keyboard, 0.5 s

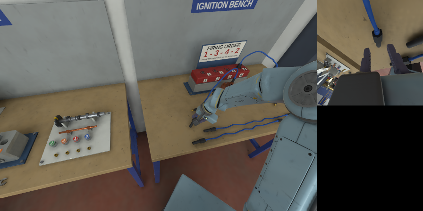R 195 556 394, -33 92 20, 83 38 -41, 36. Base. Camera 630, 0 76 65, 100 0 0

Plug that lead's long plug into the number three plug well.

> f28 w15 i3 l2
